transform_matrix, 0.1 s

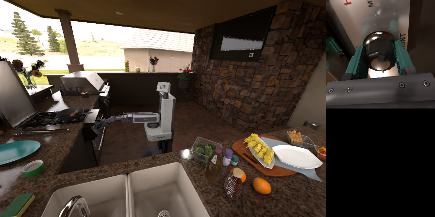R 696 -79 790, 90 0 -44, -44 0 -90, 48. Base. Camera 356 1336 1592, -28 -87 -40, -96 29 4
matrix: 0.004 -0.442 0.897 0.696 -1.000 -0.004 0.002 -0.079 0.002 -0.897 -0.442 0.790; gripper: 0.048
base: 0.000 0.000 0.000

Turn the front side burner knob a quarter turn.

matrix: 0.004 -0.442 0.897 0.696 -1.000 -0.004 0.002 -0.077 0.002 -0.897 -0.442 0.789; gripper: 0.072
